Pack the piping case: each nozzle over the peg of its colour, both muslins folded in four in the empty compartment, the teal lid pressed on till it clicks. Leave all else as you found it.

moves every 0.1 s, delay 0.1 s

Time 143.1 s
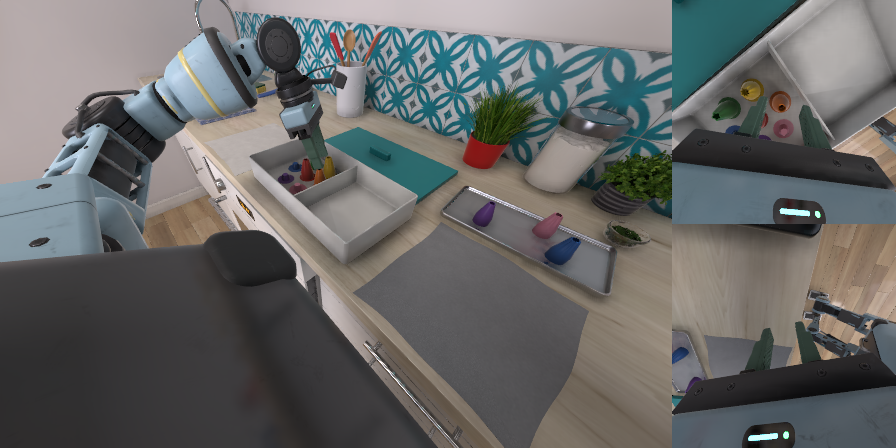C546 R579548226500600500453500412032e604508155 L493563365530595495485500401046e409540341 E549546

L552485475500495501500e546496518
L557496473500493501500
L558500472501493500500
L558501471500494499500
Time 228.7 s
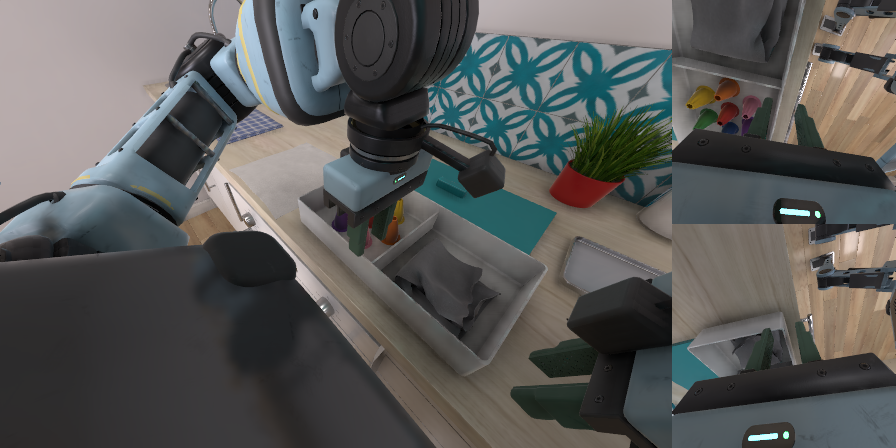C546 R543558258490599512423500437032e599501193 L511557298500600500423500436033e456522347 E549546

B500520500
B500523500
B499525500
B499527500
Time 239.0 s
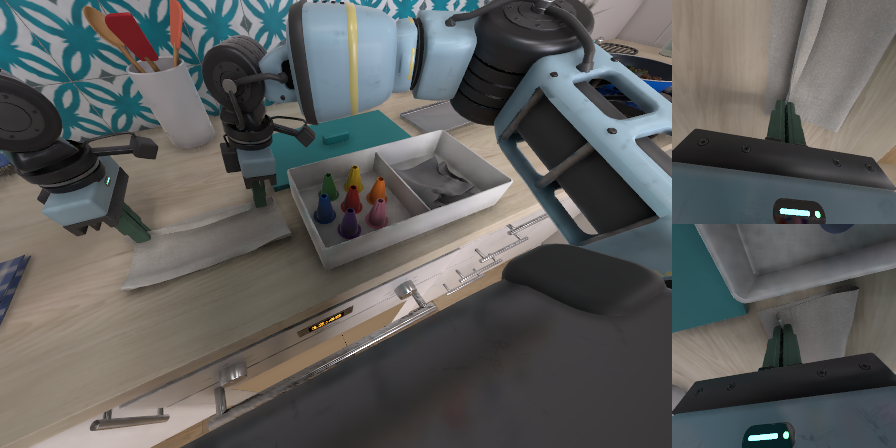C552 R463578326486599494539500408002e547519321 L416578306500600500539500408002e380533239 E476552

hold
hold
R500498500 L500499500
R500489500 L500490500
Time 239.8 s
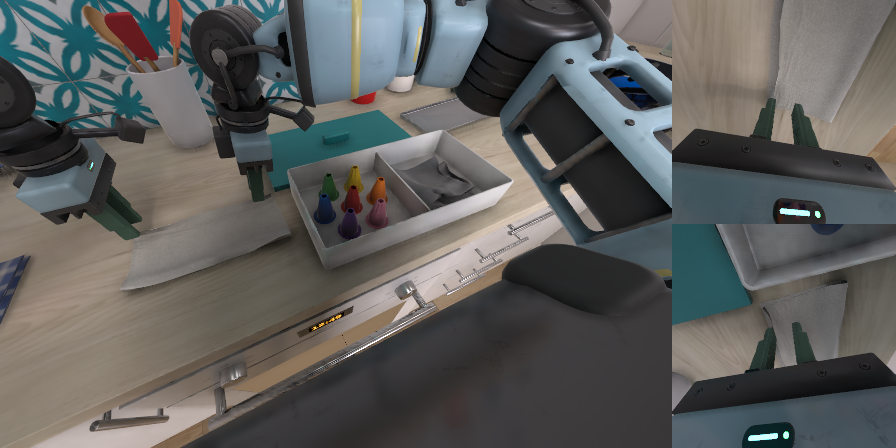C552 R464567325486599494540500409024e548513319 L416566304500600500539500408024e380526238 E476552

R504486493503474499500 L487468462e484478466
R505494492503470498500 L485476454e481487460
R506495490503469498500 L486482455e484490461
R507495490503469499500 L489486465e489488466
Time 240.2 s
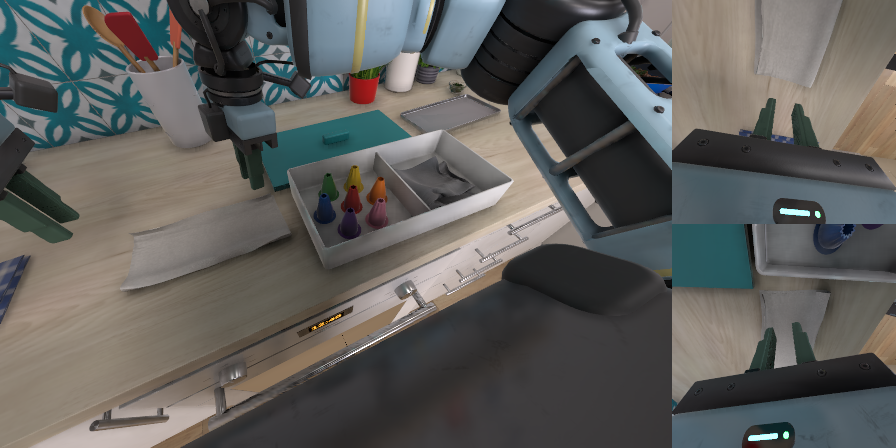C552 R465561322489599493567502426024e548512319 L411554291500600500539501408024e374520226 E476552

R507496490503469499500 L493491475e493492475
R507496490503469498500 L496496487
R507496489503468498500
R507496490503469499500e501496499
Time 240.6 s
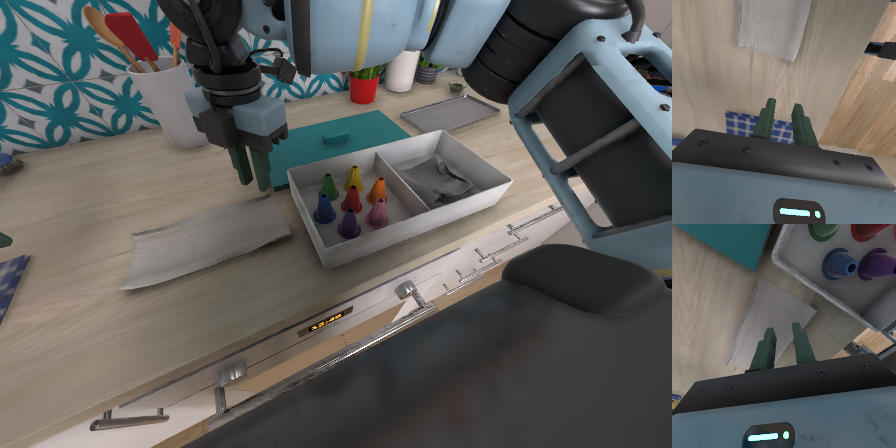C552 R468559318494600494594503465024e548512319 L408550279500600501539501408024e371517215 E476552

R507496490503469499500
R507495490503469498500
R506497490503470498500 L500500500
R505502492503475499500
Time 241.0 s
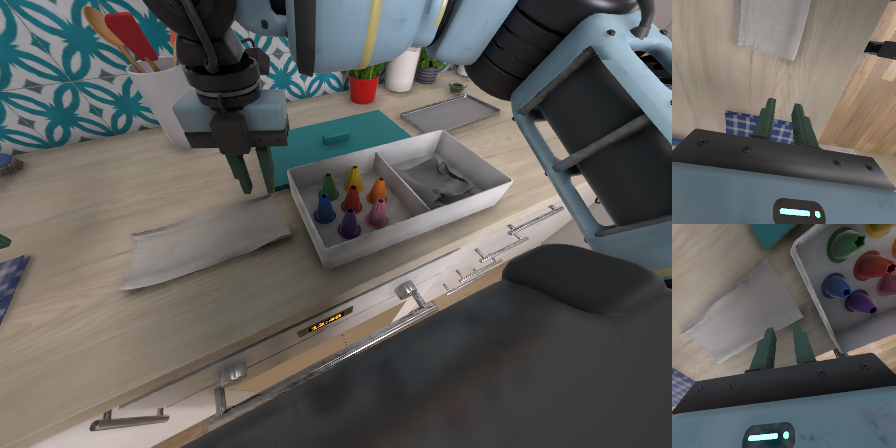C552 R471557313498600497599502512024e548511319 L408550279500600500539500408024e371517215 E476552

R504506494502483499500
R502505497500491499500
hold
R500500500500500500500
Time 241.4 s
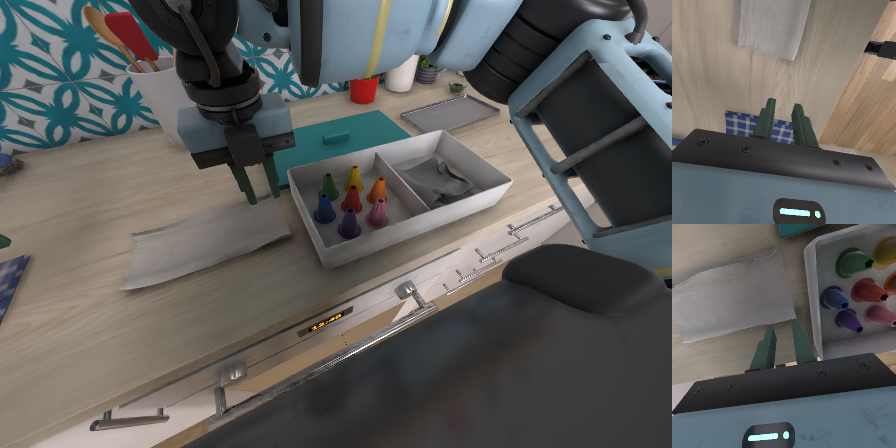C552 R473558311500600500592500539024e548512320 L408550279500600500539500408024e371517215 E476552

hold
hold
R497507508500499501516
R494516517500497501500
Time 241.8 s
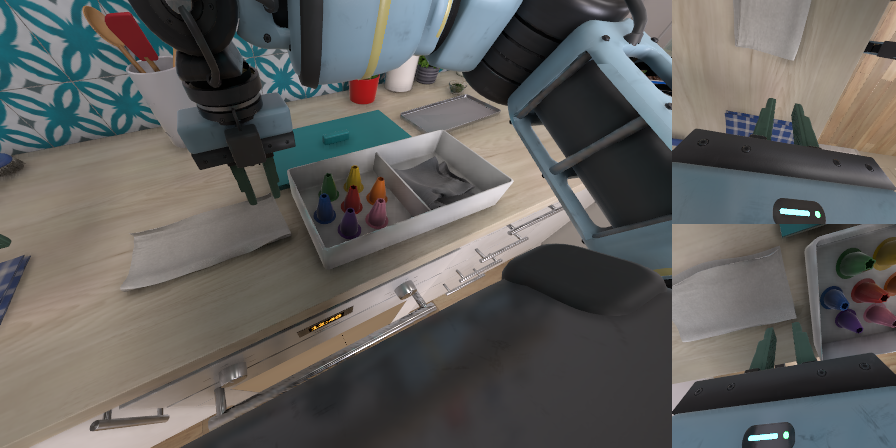C552 R473558311500600500592500539024e548512320 L408550279500600500539500408024e371517215 E476552

R492527522499496501500
R492535522499496501500e496518504
R495538515500497501500
R498535505
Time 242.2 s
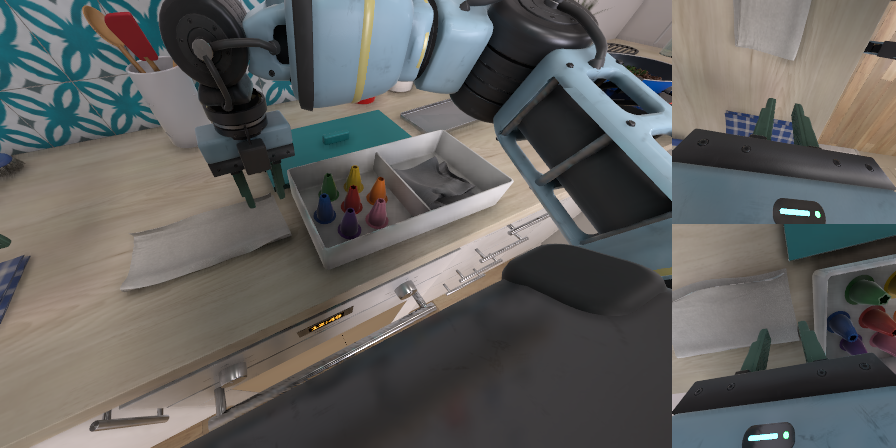C552 R470569319499600499590501544040e547519321 L408550279500600500539500408024e371517215 E476552

R500528500
R500520500
R500511500
hold
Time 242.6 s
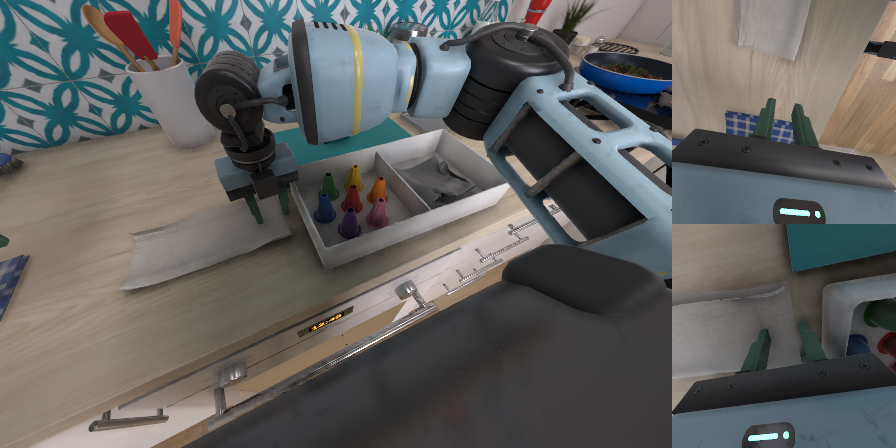C552 R469581320498600499589502545040e547525322 L408549279500600500539500408024e371517215 E476552

hold
hold
R501505500500500499460
R500506500
R501505500
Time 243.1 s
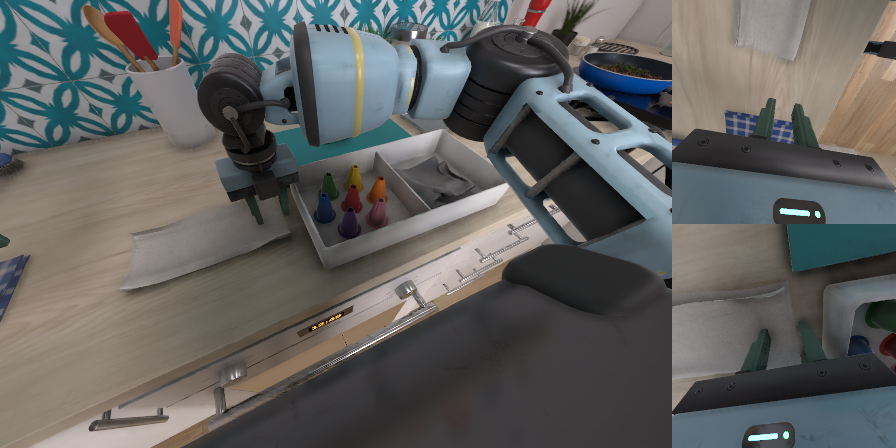C552 R469581320497600499589503545035e547525323 L408549279500600500539500408024e371517215 E476552

hold
R502504501
hold
R500503499
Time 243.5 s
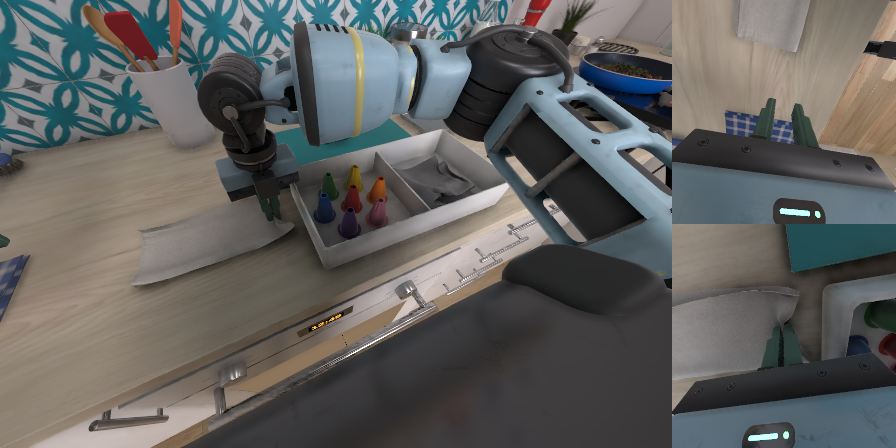C552 R470581320498600500589502545003e547525323 L408549279500600500539500408024e371517215 E476552

hold
R500502500
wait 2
R500495499
R500486500
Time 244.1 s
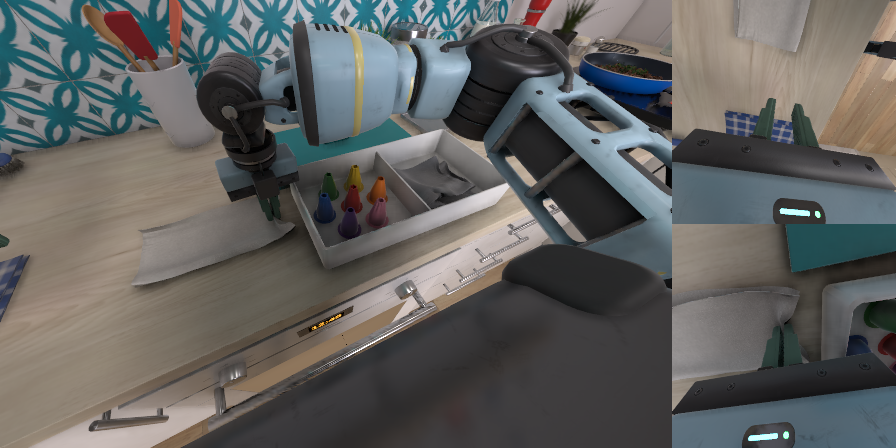C552 R470581320498600500589502545003e547525322 L408549279500600500539500408024e371517215 E476552

R500476500499500501500
R502469500498500502500
R503462501498500503500
R504456502498500504500e509480497
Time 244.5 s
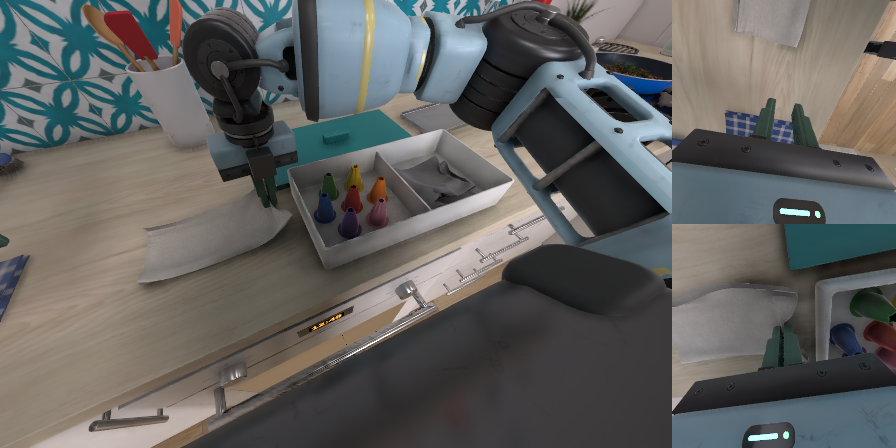C552 R470570320496600498589504545003e548521322 L408549279500600500539500408024e371517215 E476552

R504449503498500505500e510478496
R504444503497500506500e510476494
R504442502497500506500e507477493
R504439502497500506500
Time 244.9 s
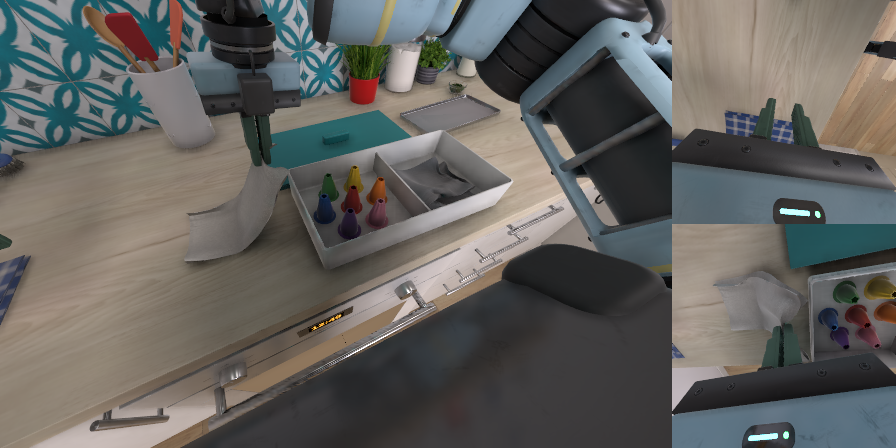C552 R472547322488599494588514545003e553512320 L408550279500600500539500408024e371517215 E476552

R505439502497500506500
R506440503497500506500
R511442504496500506500
R518448505496500506500
